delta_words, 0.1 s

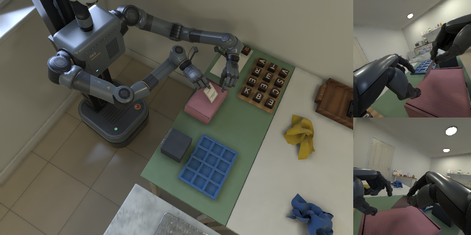R 204 1042 653, 64 65 -41, 12 -62 -77, 0, tips 17 41 123, 24 53 124, 6 44 66, -13 42 59. L 294 1074 675, -27 79 -55, -16 53 83, 29, tips 17 -15 124, 26 -77 125, 6 -44 75, -13 -41 67. Base. Camera 1197, 5 91 42, 100 -5 0

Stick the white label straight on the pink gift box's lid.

R left 1 down 1 near 1t501502499i500498500m500500501r500500500 L open 1t500500500i500500500m500500500r500500499 B500500500
